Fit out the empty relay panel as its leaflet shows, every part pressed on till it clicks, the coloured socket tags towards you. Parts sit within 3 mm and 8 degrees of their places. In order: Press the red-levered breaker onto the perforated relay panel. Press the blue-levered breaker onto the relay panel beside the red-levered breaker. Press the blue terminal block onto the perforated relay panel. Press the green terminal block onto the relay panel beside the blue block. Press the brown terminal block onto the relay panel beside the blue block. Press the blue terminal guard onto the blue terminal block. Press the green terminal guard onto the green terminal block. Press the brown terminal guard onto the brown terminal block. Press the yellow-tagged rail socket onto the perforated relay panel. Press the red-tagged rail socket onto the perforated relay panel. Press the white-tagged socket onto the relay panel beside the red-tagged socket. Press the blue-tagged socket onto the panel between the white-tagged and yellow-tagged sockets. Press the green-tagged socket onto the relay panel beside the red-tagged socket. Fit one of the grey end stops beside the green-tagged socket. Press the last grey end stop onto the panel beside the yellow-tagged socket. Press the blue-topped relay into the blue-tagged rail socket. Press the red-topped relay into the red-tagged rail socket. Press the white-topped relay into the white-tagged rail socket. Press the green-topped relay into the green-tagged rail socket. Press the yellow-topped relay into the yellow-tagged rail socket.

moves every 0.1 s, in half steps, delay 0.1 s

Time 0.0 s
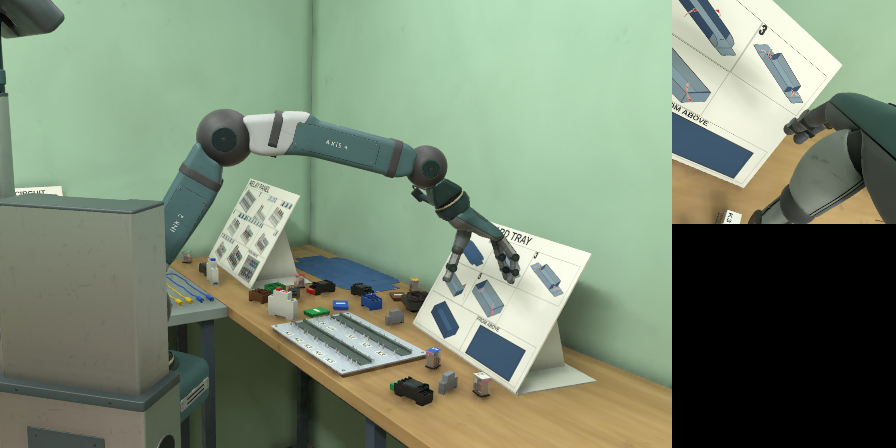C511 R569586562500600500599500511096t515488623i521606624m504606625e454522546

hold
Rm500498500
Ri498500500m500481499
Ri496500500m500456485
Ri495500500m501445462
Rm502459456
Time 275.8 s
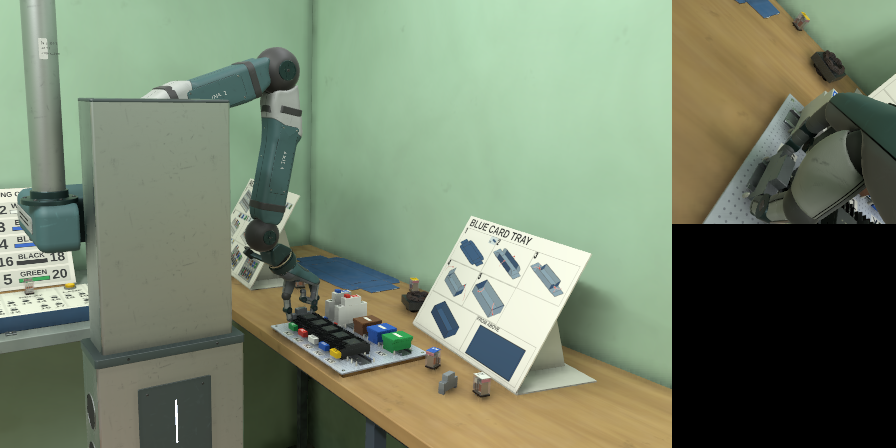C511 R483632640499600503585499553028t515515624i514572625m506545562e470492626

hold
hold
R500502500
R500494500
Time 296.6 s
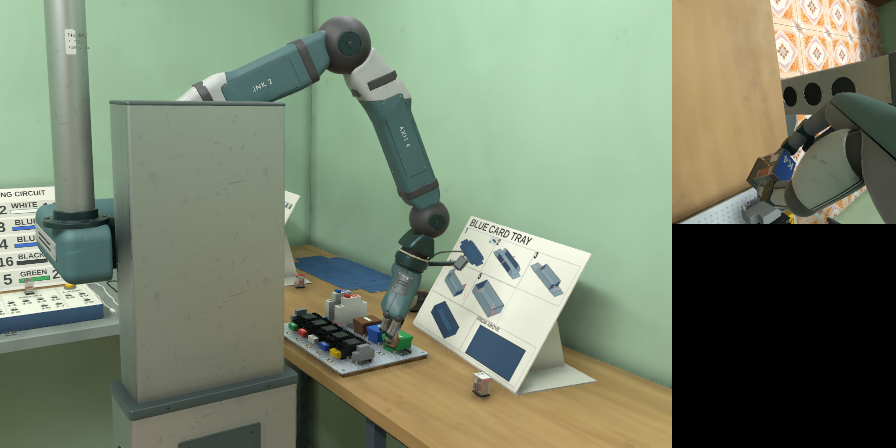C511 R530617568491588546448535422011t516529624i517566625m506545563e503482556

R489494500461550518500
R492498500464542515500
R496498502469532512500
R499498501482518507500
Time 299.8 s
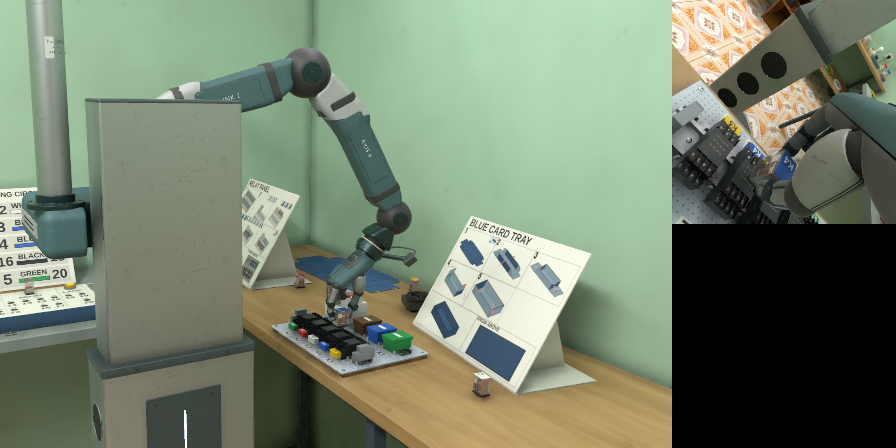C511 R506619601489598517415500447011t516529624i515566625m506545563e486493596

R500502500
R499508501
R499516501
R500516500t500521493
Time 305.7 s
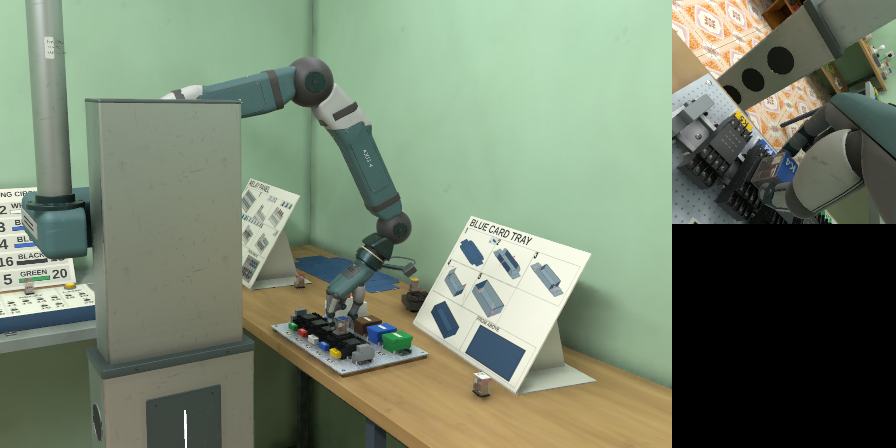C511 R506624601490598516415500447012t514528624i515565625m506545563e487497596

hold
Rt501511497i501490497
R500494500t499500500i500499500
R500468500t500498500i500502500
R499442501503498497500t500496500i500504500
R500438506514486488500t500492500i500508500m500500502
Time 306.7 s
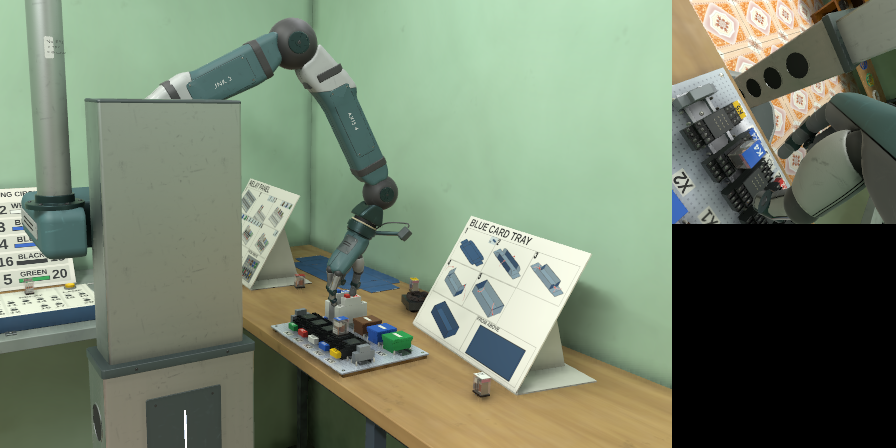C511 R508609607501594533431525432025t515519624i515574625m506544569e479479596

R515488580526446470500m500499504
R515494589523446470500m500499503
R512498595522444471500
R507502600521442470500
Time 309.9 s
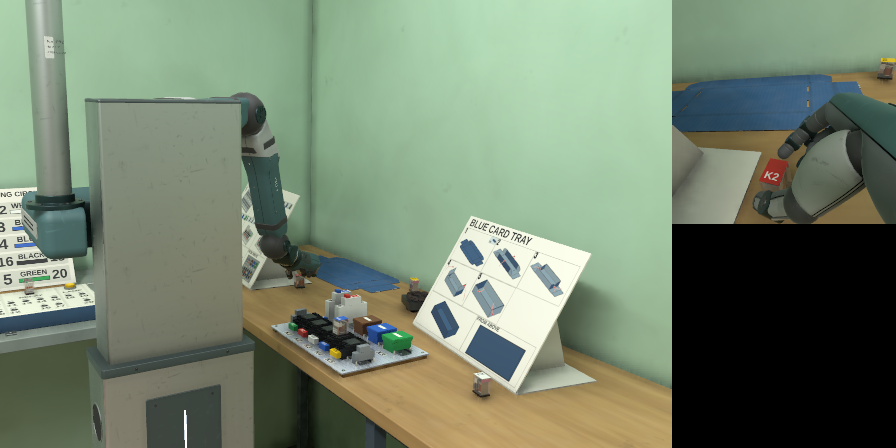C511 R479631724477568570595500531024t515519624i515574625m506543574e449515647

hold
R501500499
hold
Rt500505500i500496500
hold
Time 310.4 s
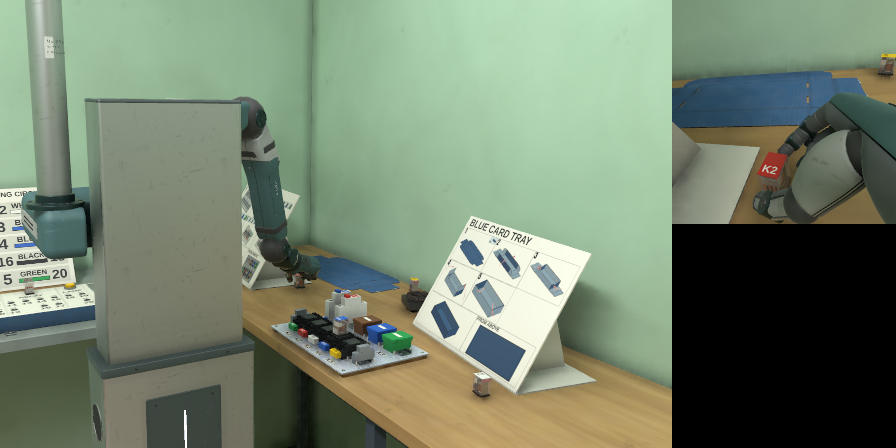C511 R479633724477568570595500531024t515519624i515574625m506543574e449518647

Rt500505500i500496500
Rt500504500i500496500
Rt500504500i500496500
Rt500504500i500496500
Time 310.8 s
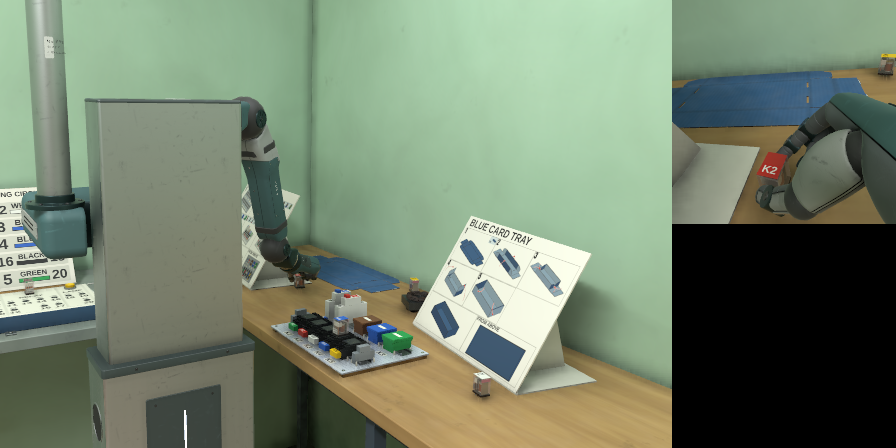C511 R479633724477568570595500531016t515525624i515569625m507543574e449518647

Rt500502500i500498500
Rm500500498
Rt500502499i500497499
R500502500m500500498
R500504500m500500498
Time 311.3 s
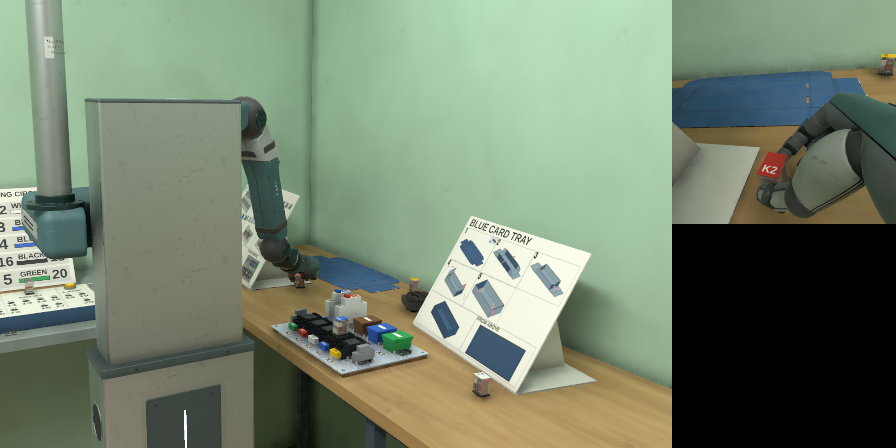C511 R479633724477568570595500531013t515527624i515567625m507543572e449518647

R500502503490494496500t500503500
R500500503479488491500
R500498506469480487500
R500498508461472482500
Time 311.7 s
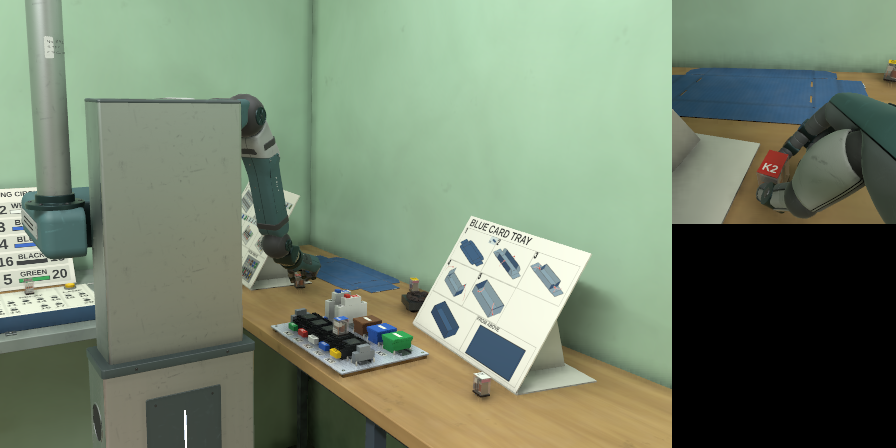C511 R479633724476576561593500537013t515527625i515567625m507543571e449516647

R500498508459466480500
R499498507463462478500
R499500507465460475500
R496500507468456475500
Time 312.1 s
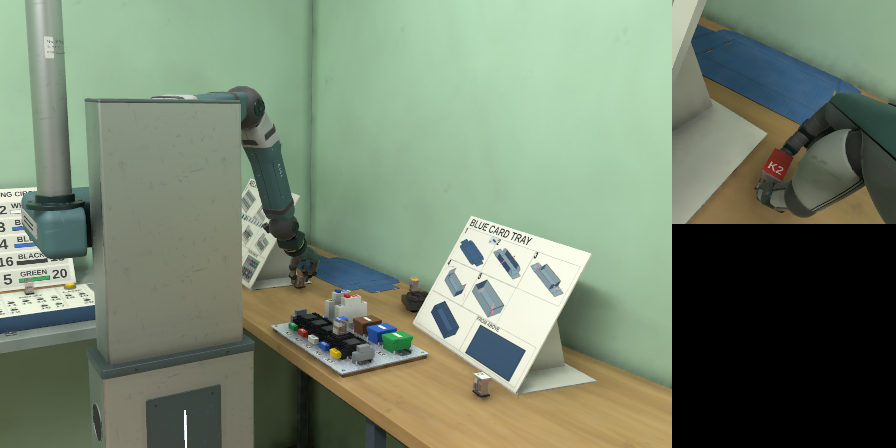C511 R479634725478593530580499560013t515527625i515567625m507543571e448512647

R496500507473454474500
R496502507477454472500
R496502504481454474500
R494502503484458473500
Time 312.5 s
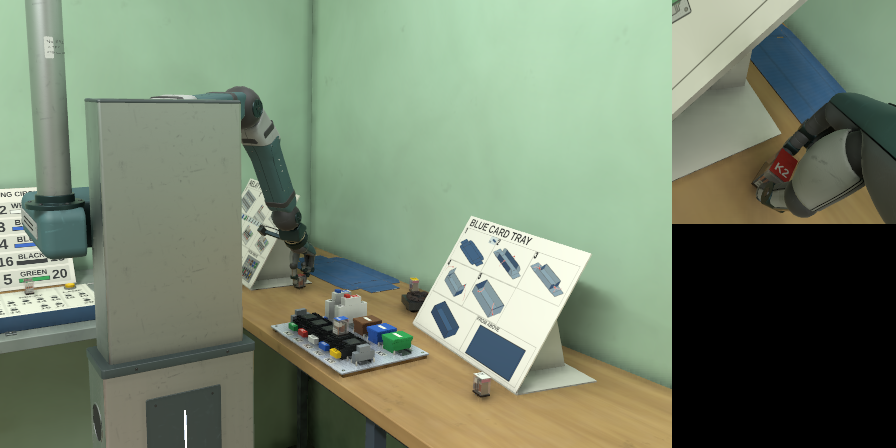C511 R479634725492600505555500584013t515527625i515567625m507543571e447512648

R494502503488464478500
R496502502493474485500
R499502501498494496500
R500504500503510506500
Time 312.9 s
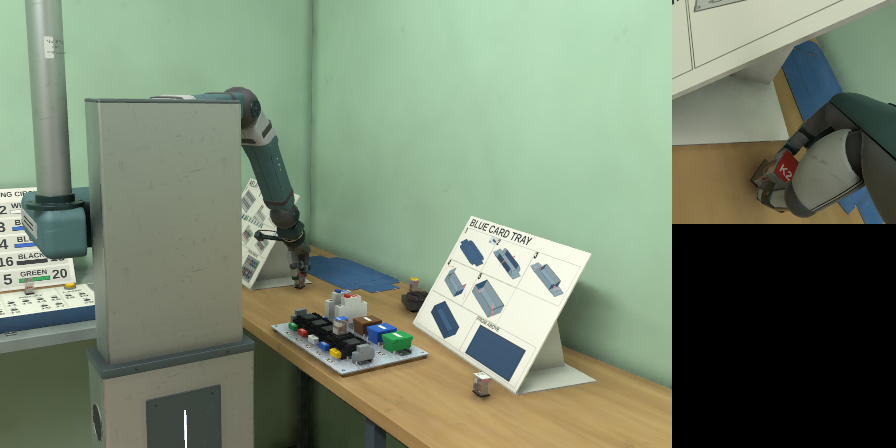C511 R479634725506600497534500594013t515527625i515567625m507543571e446512649

R501502499504510507500
R500502500
hold
hold
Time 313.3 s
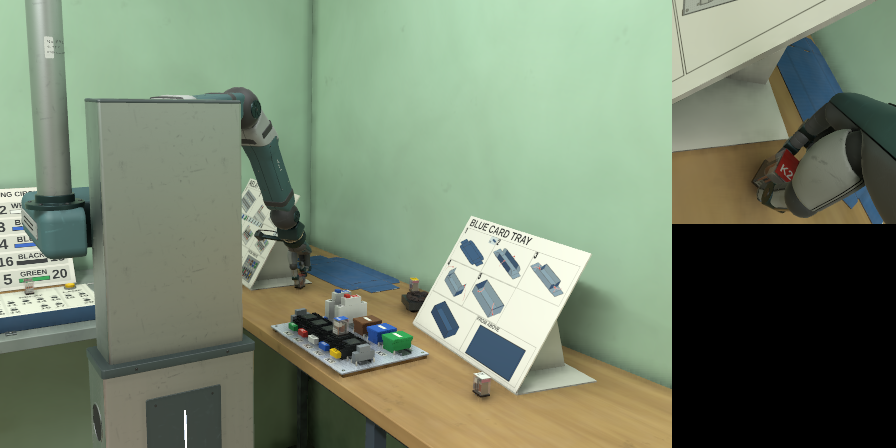C511 R478634725503600499539500592013t515527625i515567625m507543571e446512648

R500500500t500504499i501496500
R501494499t501511497i502490498m500500499
R501474496499502501500t502518494i503482495m500500497
R504454484t502521493i503479493
R509440450500504500500i503479493m500500497
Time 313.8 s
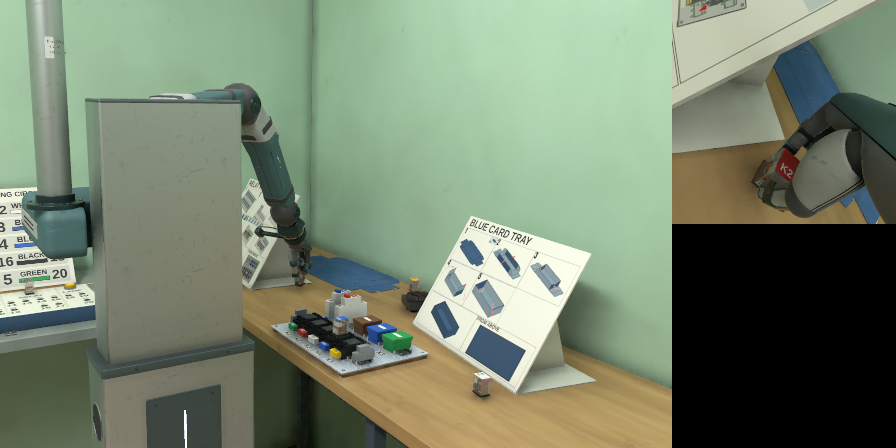C511 R479631724502600499540500592011t515529624i516566625m507543569e446510648

R512440415500508500500m500500497
R514454389500512500500i503479493m500500497
R511470375500514500500m500500497
R507482368499514501500
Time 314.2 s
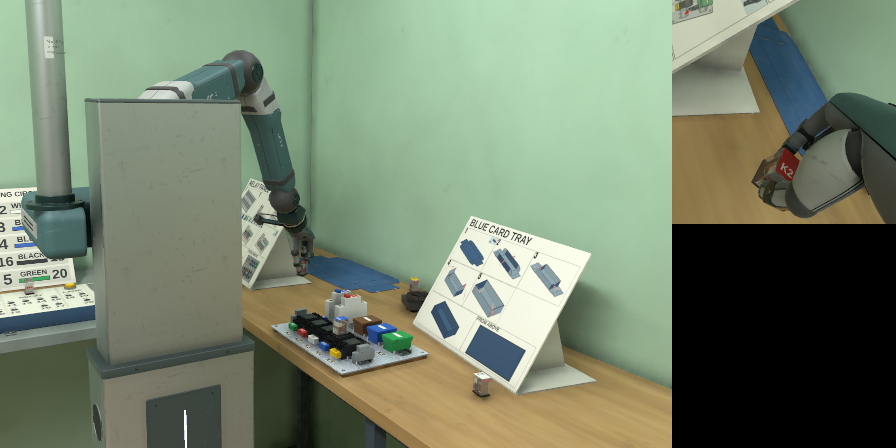C511 R481620705503600499546499589010t515529624i516566625m507543565e448492642

R503488367497514500500
R500494367497514500500m500501499
R496496366497514500500
R494496364499516499500
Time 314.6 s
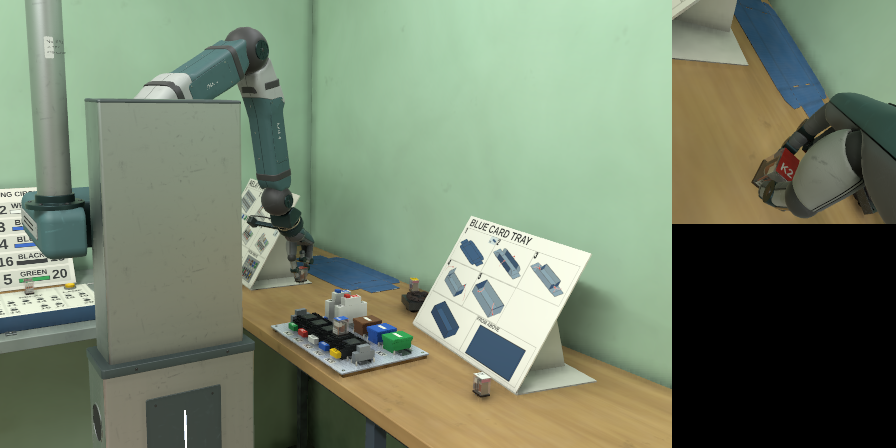C511 R481617677503600499555500583011t515529624i516566625m507544563e452481633

R496496366500520500500
R501496366499522501500
R511496367497524500500
R534496378499528499500
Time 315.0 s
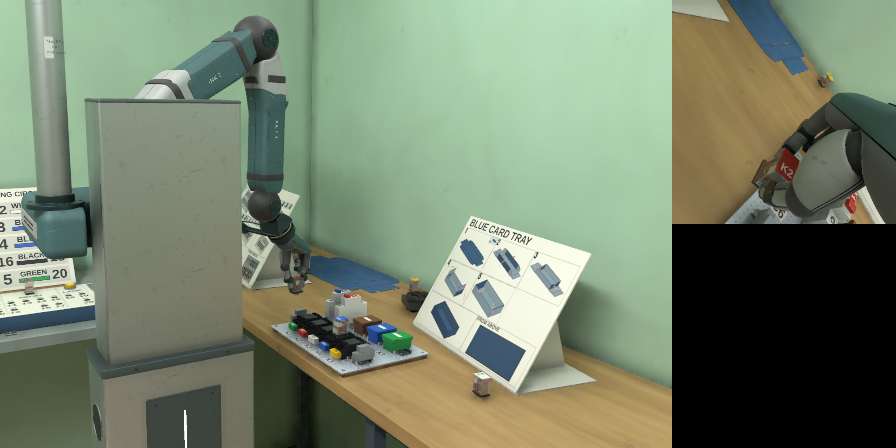C511 R480616648503600498567500574011t514529624i516566625m507544563e458476624

R553496390497532500500
R559500407497530500500
R556506427499524499500t504520494m500501500
R541518451499516499500
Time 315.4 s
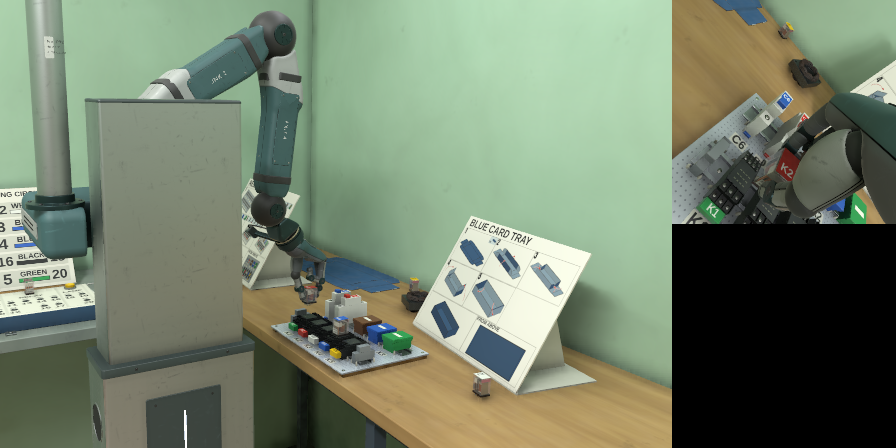C511 R489616627502600497582500558011t514529624i516566625m507544563e468475611

R523526470499510499500
R511520483
hold
hold
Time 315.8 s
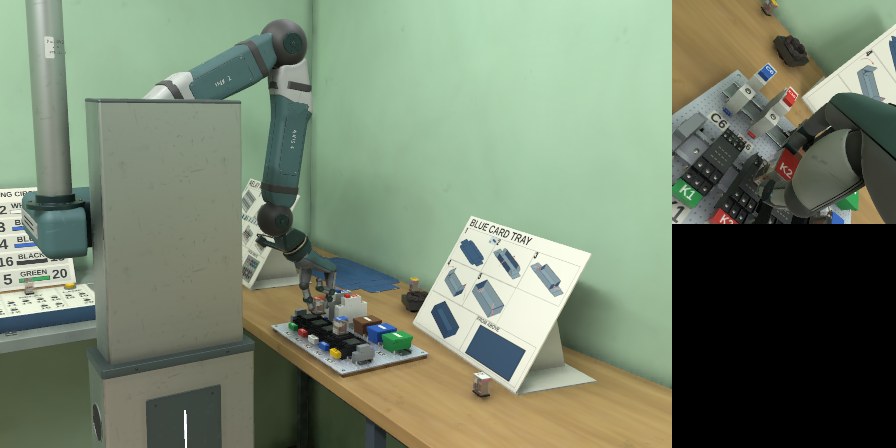C511 R494620621502600497585500553012t516529624i516566625m507545563e474479607

hold
R501508499
R503516497
R500516497
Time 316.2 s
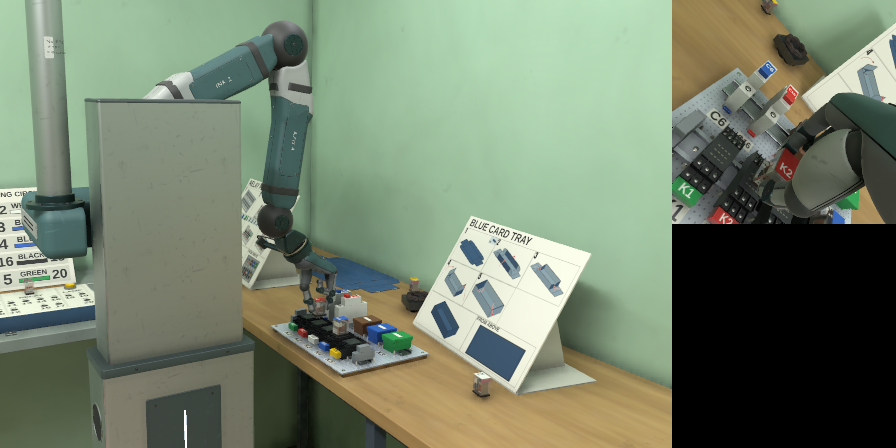C511 R494621621503600497585499553012t516529624i516566625m507545563e474480607

R499510499501500499500
R500508500
hold
R500504500
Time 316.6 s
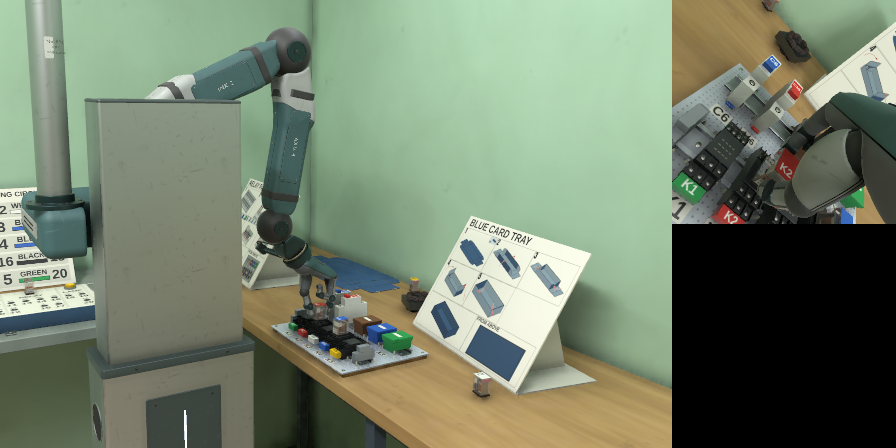C511 R494623621503600497585499552012t516529624i516566625m507545563e476483608

R500504500
hold
hold
hold
R500506500
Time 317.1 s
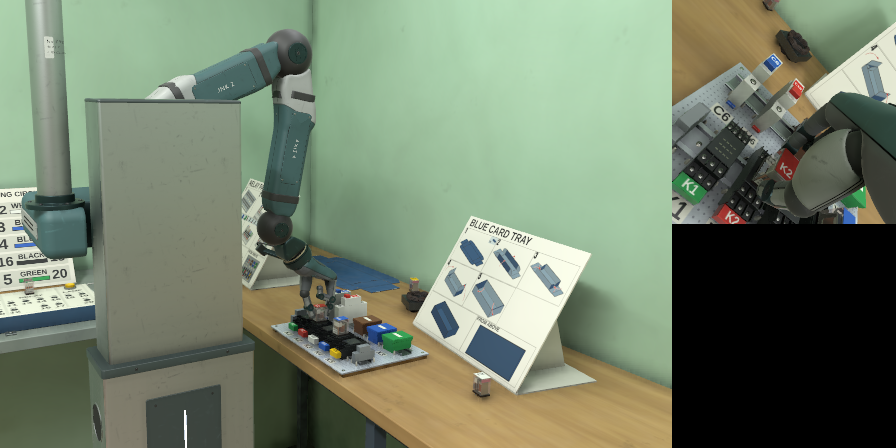C511 R494624621503600497585499552012t516529624i516566625m507545563e476484608

R500514500
R500516500
R500520500
R500520500
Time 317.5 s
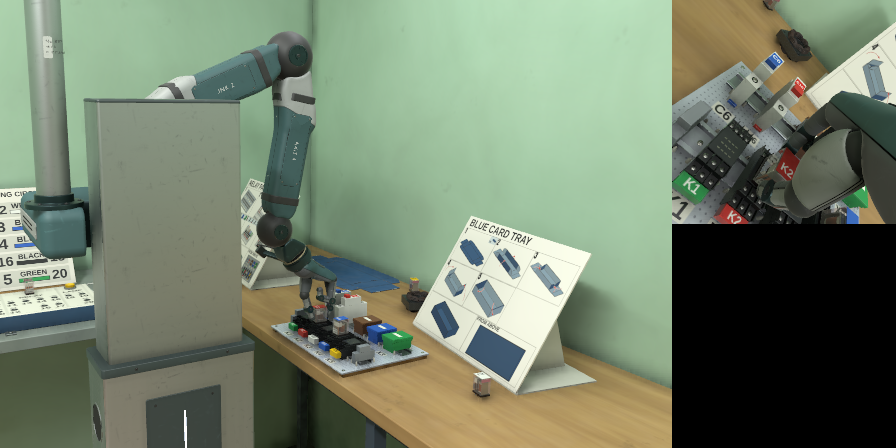C511 R494625621504600497585498552011t516529624i516565625m507545563e477485608

R500516500t501521493
R500504500
R500494500
R500494497
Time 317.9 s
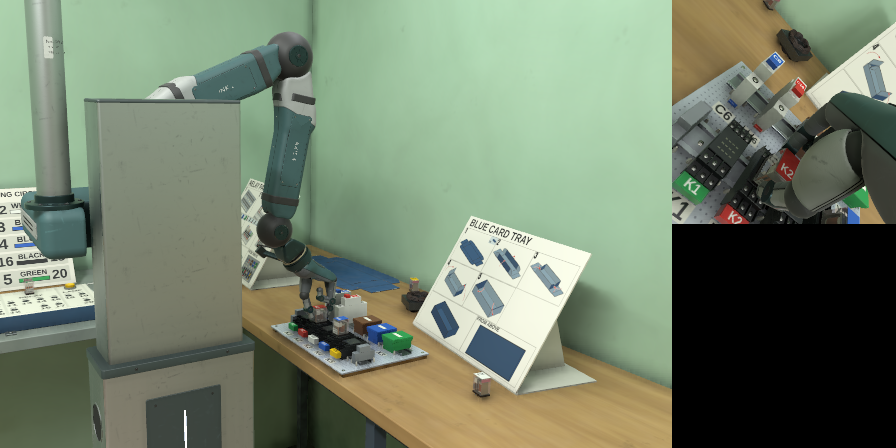C511 R494625621504600497585498552012t516528624i516565625m507545563e477485608

R500494497
hold
R500496500
Rt501516495i502484495
R500498500t500506499i500495499
R500494500t500499500i500501500
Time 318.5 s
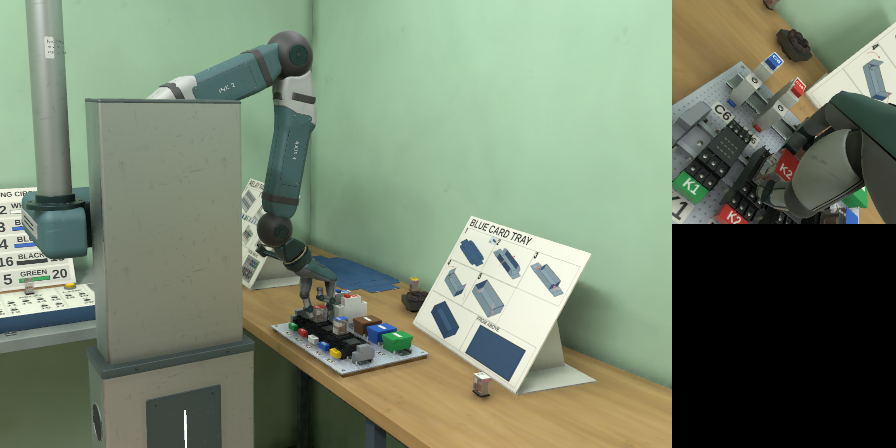C511 R494625621504600497585499552012t516528624i516566625m507545563e477484608

R500466500t500497500i500503500
R504438498501502501500t500496500i500505500
R527438504510516501500t500492500i500508500m500499505
R555458509521532501500i500505500m500500506
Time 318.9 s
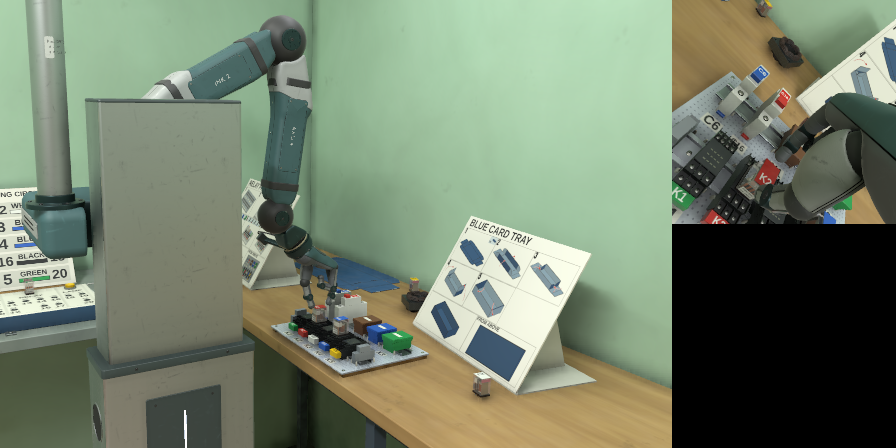C511 R495616621503600498586498550018t516524624i516570625m507545563e473477606

R582484512533544501500t500496500m500500506
R596502512538550501500t499499500m499500506
R601510508541550500500
R602514503542550499500i499501500m500499504
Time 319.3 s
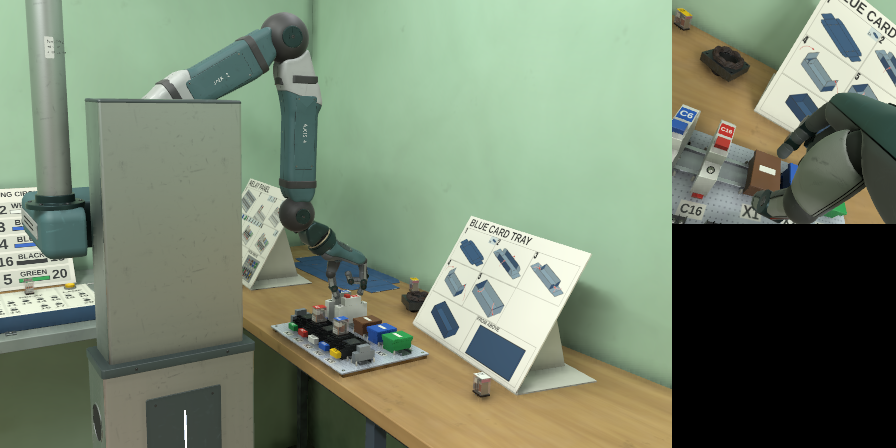C511 R513613625505597522598491518025t515519624i516574625m506544571e475476602

R605516500545550499500m500500502
R606518499547548498500m500500501
R605518495547546498500
R602518492547542498500
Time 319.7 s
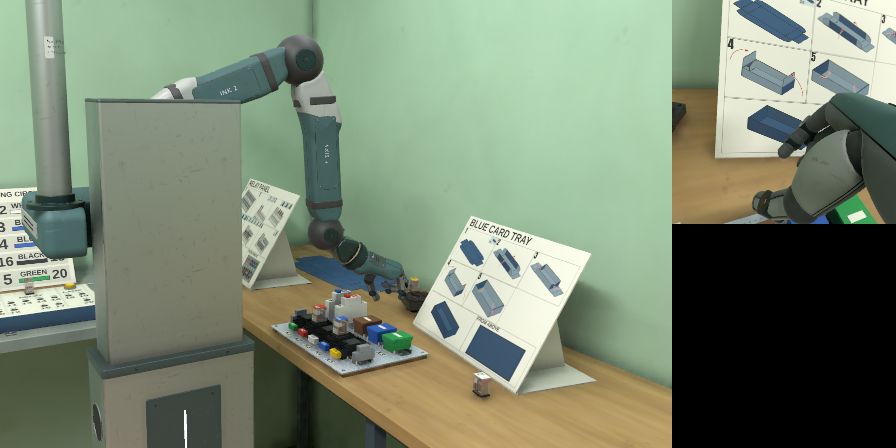C511 R536616627518585549597492478025t515519624i515575625m506544574e482487599

R587516490541536498500
R569514489532528498500
R541508492520516497500
hold
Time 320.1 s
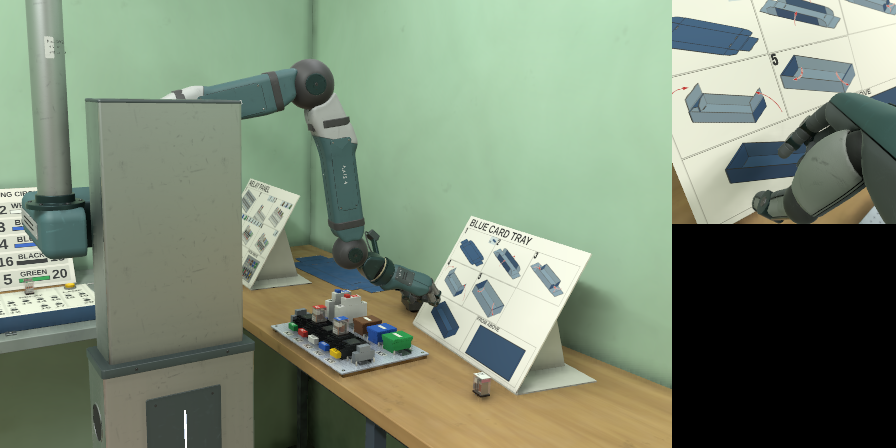C511 R554618626532569565589500455025t515519624i515575625m506544574e488499596

hold
hold
hold
hold
B496500500
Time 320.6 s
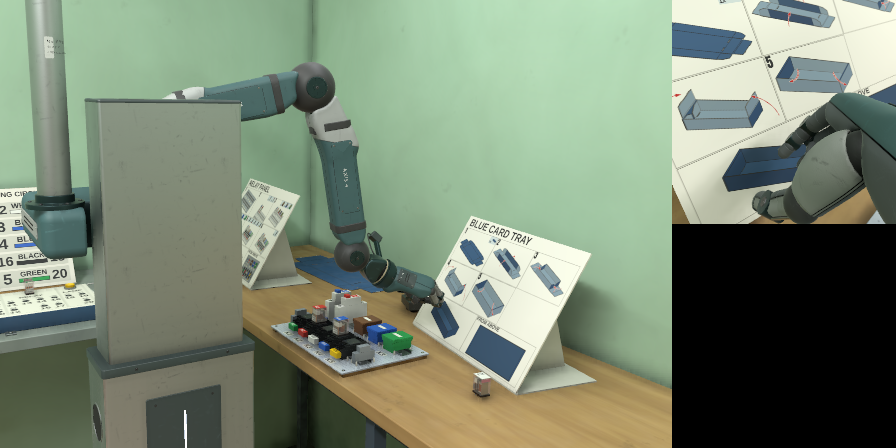C511 R555618626534568565589500454025t515519624i515575625m506544574e488500596

B485500500
B474500500
B473500499
B483500499
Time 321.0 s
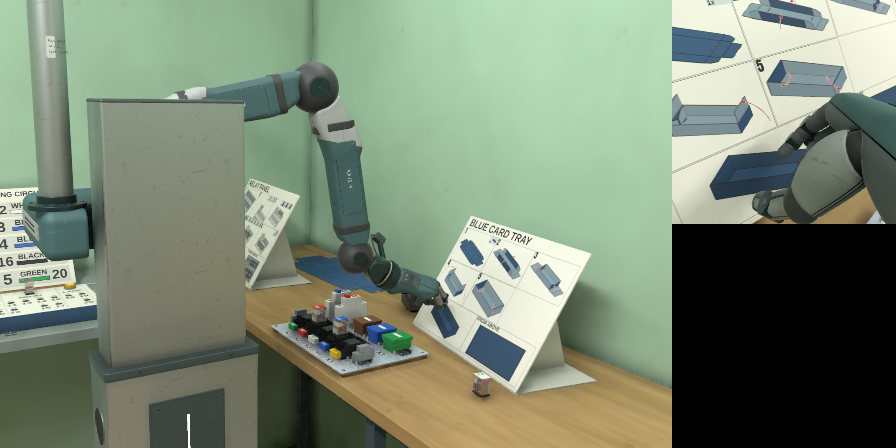C511 R558618621534568565589500454025t515519624i515575625m506544574e492500591

B496500496
B506500488
B511500476
R501500496 B514500464
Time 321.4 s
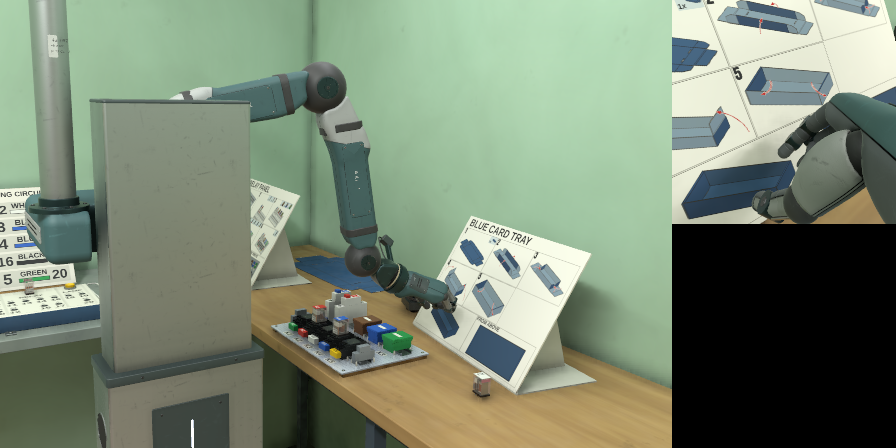C511 R560618616535568565588500453025t515519624i515575625m506544574e494500587

B518499454
B523499445
B526499438
R500500500 B528498431
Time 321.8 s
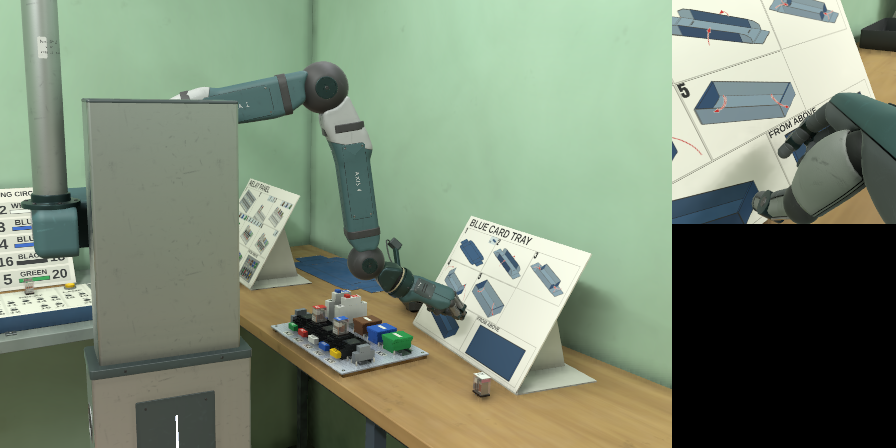C511 R564618603543568560581500441025t515519624i515575625m506544574e494500584

B530498425
R501500498 B532498423
B532498423
B532498422
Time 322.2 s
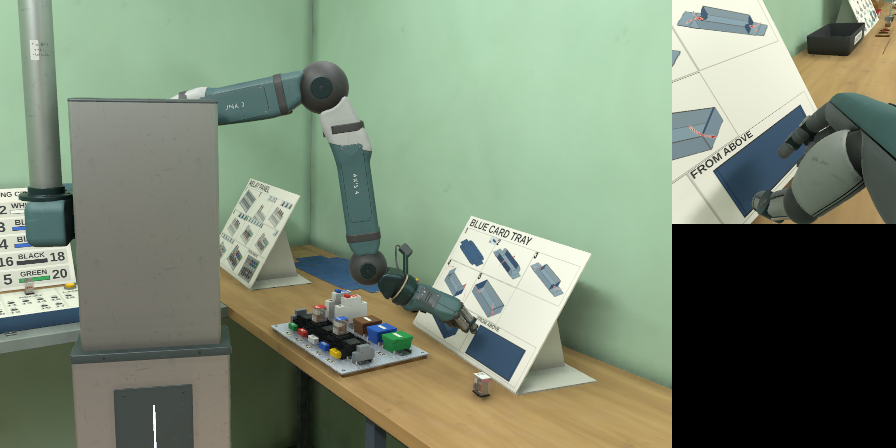C511 R567618583555568549566500425025t515519624i515575625m506544574e495500579

B531498425
B529498429
B527498434
B524498441
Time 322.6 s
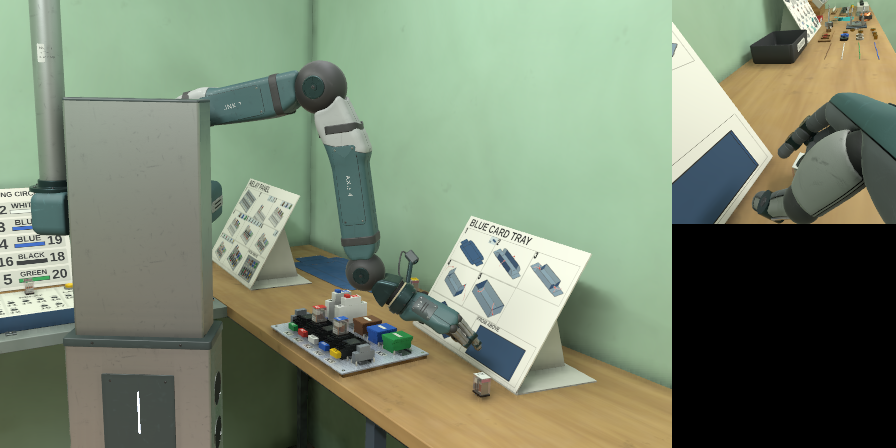C511 R565618561565568535547500412025t515519624i515575625m506544574e494500574

B521499451
R500500500 B517499461
B513499470
B508499481
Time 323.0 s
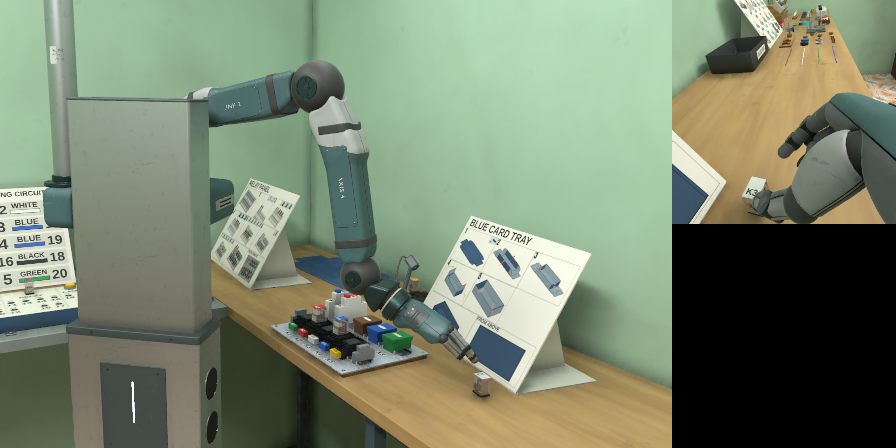C511 R561618547569568524533500406025t515519624i515575625m506544574e492500571

R500500500
hold
hold
hold
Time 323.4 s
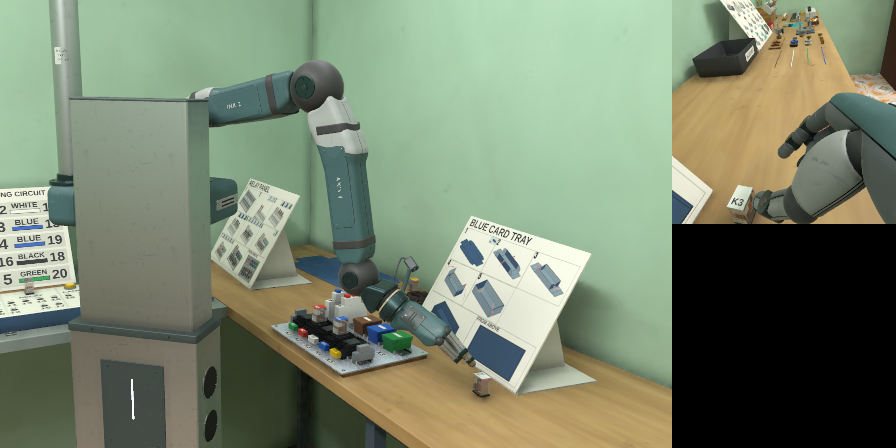C511 R560618545570568522530500405025t515519624i515575625m506544574e492500571

R526516513500496500500
R551534525500490502500
R551548525498490502500
R537550519498492502500
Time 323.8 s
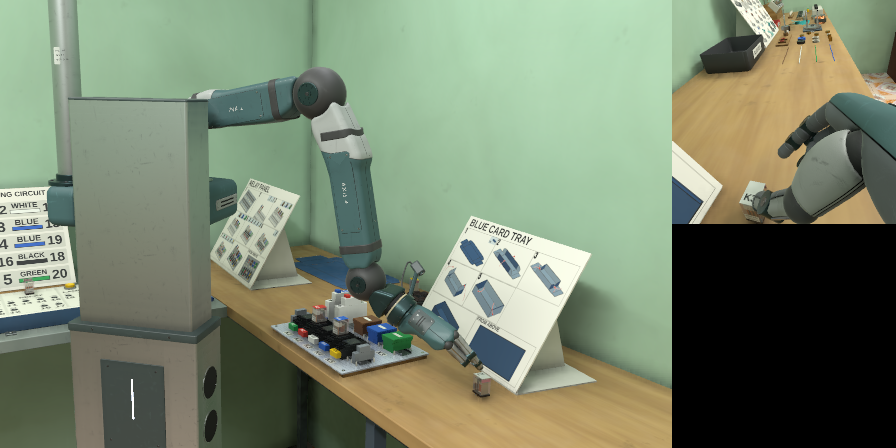C511 R565622547569568524533500406025t515519624i515575625m506544574e494504573

R516546510
R504538504
R500522500
R500506500
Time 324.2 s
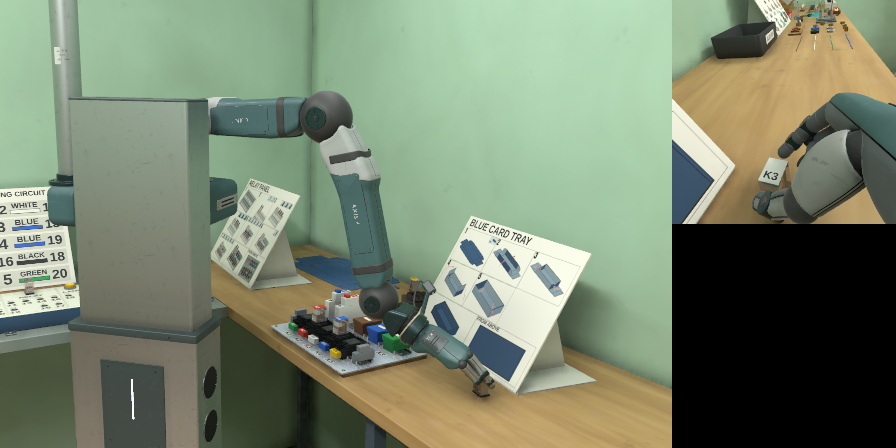C511 R570632550567569526536500407025t515519624i515575625m506544574e497515574

hold
hold
Rt500506500i500494500
Ri500490500
Ri500495500
